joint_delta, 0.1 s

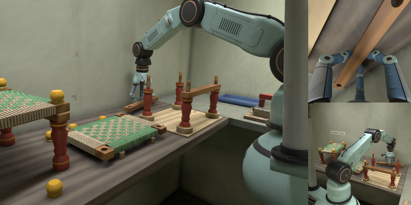R joints 5 55 57 1 60 -24, 636 -53 33, 0 0 -100, 94 33 -1, 37, tips 0 -30 147, 21 14 145, -21 14 145. Torso joints 252. Base. Camera -198 674 322, 69 -68 -25, -69 -72 5

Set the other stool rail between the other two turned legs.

R500443538497515512485t500511497i498493499m503494499 B500500500
